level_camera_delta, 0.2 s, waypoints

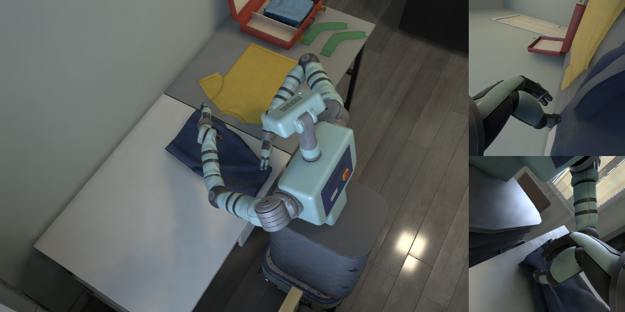R 29 1780 1021, -8 96 -25, -28 -26 -92, 28, tips 13 19 104, 18 60 105, 3 60 105. L -248 1778 1301, -37 73 58, -21 54 -82, 27, tips 12 -19 105, 18 -59 105, 4 -59 105. Base. Camera 1955, -5 86 51, 100 6 0

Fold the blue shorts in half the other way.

R508451522501500499511t500494500i500506500m500506500 L514442477500500500512t500506500i500495500m500494500 B501500500
